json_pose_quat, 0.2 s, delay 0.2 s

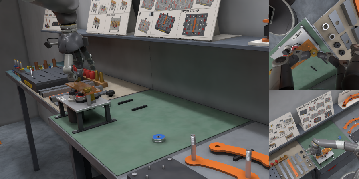R 612 116 140, 5 2 -100, 89 46 5, 19, tips 0 -23 158, 30 117 163, 0 19 160, -30 117 163. Base. Camera -132 -748 388, 76 60 -27, 60 -80 -9
{"arm": {"position": [0.612, 0.116, 0.140], "rotation": [0.015, 0.519, 0.854, 0.022], "gripper": 0.019, "thumb": [0.000, -0.023, 0.158], "index": [0.030, 0.117, 0.163], "middle": [0.000, 0.019, 0.160], "ring": [-0.030, 0.117, 0.163]}, "base": [0.000, 0.000, 0.000]}

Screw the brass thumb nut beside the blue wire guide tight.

{"arm": {"position": [0.613, 0.114, 0.140], "rotation": [0.024, 0.780, 0.625, 0.015], "gripper": 0.004, "thumb": [0.000, -0.018, 0.155], "index": [0.030, 0.113, 0.166], "middle": [0.000, 0.010, 0.157], "ring": [-0.030, 0.114, 0.165]}}
